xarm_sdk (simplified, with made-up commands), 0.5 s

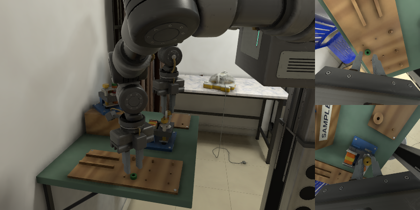R 400 1 116, 0 0 -100, -83 -55 0, 22. L 481 273 48, 0 0 -100, -72 -69 0, 29. Base. Camera 365 804 435, 9 -93 -35, -99 -10 2
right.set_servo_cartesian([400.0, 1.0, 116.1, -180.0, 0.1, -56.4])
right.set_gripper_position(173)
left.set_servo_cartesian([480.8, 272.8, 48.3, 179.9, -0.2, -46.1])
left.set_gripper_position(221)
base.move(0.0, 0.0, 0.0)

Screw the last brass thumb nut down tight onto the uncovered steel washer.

right.set_servo_cartesian([399.6, 1.2, 115.5, -180.0, 0.1, -3.5])
right.set_gripper_position(289)
left.set_servo_cartesian([480.5, 272.7, 48.4, 180.0, -0.2, -46.1])
base.move(-0.1, 0.0, 0.0)
